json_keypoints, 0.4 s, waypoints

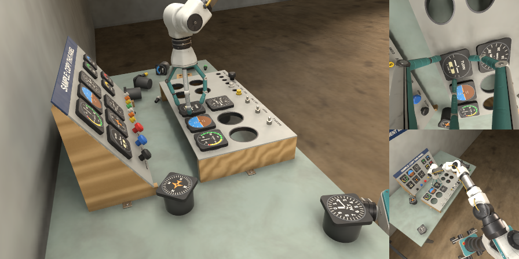R 173 -854 906, 1 2 -100, 17 98 2, 81, tips 0 -45 198, 40 26 199, -41 25 199. Base. Camera 1049 -498 1392, -79 -31 -53, -32 94 -8
{"arm": {"points": [171.5, -856.4, 1025.9, 164.2, -903.7, 904.9, 181.6, -804.5, 907.0], "thumb": [0.0, -44.9, 197.8], "index": [40.5, 25.8, 199.2], "middle": [-40.6, 24.6, 199.2]}, "base": [0.0, 0.0, 0.000]}

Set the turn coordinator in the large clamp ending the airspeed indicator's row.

{"arm": {"points": [170.5, -854.7, 1005.8, 165.0, -894.8, 884.9, 179.8, -810.3, 886.7], "thumb": [0.0, -4.0, 187.3], "index": [-11.6, -7.2, 180.2], "middle": [12.4, -7.4, 180.2]}, "base": [0.0, -0.1, 0.000]}
